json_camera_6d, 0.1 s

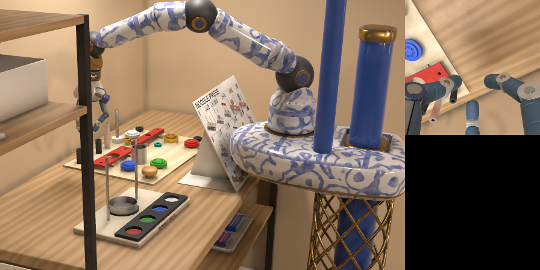R -349 -26 1795, -13 93 33, -97 -6 -22, 35, tips 0 -24 146, 22 13 147, -23 13 146. Base. Camera 725, 3 -95 -31
{"arm": {"position": [-0.349, -0.026, 1.795], "rotation": [0.182, 0.351, -0.919, -0.974, -0.063, -0.217], "gripper": 0.035, "thumb": [0.000, -0.024, 0.146], "index": [0.022, 0.013, 0.147], "middle": [-0.023, 0.013, 0.146]}, "base": [0.000, 0.000, 0.000]}

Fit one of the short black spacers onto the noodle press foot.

{"arm": {"position": [-0.367, -0.017, 1.843], "rotation": [0.103, 0.356, -0.929, -0.982, -0.110, -0.152], "gripper": 0.027, "thumb": [0.000, -0.023, 0.146], "index": [0.020, 0.012, 0.147], "middle": [-0.022, 0.012, 0.146]}, "base": [0.000, 0.000, 0.000]}
